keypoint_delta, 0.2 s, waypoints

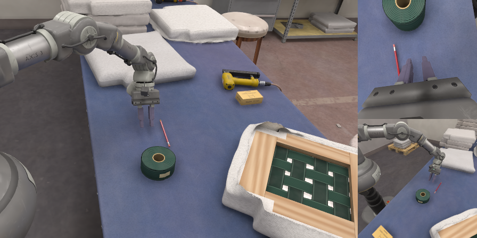R -40 737 923, 12 90 -42, -96 0 -26, 26. Camera 799, 7 61 79, 99 -11 0

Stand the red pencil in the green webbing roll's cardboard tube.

R539453500492509521492509521
